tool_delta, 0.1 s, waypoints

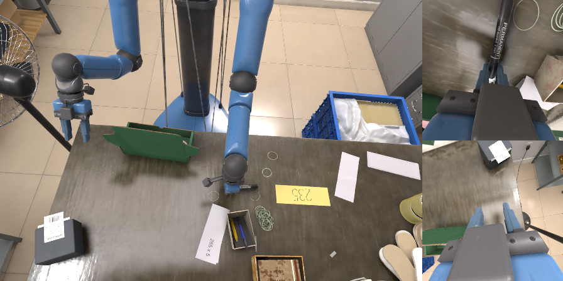R -397 744 401, -6 82 -57, -100 -3 6, 46. L 109 954 305, 0 100 0, 9 0 -100, 18. Base. Camera 973, 4 88 47, 100 -5 0

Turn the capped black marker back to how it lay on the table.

R500499500499500500500 L501500500499500500483 B500500500
